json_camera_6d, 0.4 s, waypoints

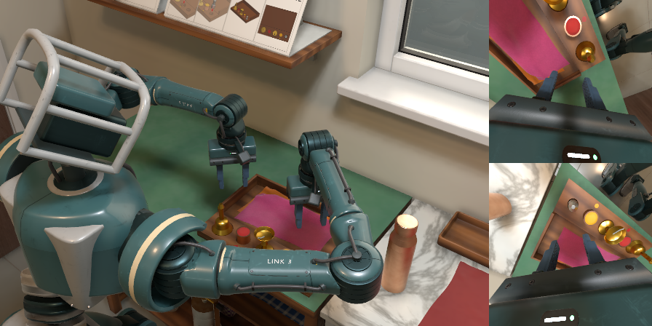R 152 132 1227, 2 80 60, -99 9 -9, 46. L -28 47 1338, 2 80 60, -99 9 -9, 49. Base. Camera 983, -2 -80 -60
{"right": {"position": [0.152, 0.132, 1.227], "rotation": [0.129, 0.589, -0.798, -0.991, 0.092, -0.093], "gripper": 0.046}, "left": {"position": [-0.028, 0.047, 1.338], "rotation": [0.125, 0.596, -0.793, -0.992, 0.088, -0.090], "gripper": 0.049}, "base": [0.000, 0.000, 0.000]}

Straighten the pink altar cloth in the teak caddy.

{"right": {"position": [0.154, 0.150, 1.255], "rotation": [-0.252, 0.581, -0.774, -0.967, -0.134, 0.215], "gripper": 0.042}, "left": {"position": [-0.017, 0.070, 1.359], "rotation": [-0.251, 0.587, -0.770, -0.968, -0.139, 0.210], "gripper": 0.044}, "base": [0.000, 0.000, 0.000]}
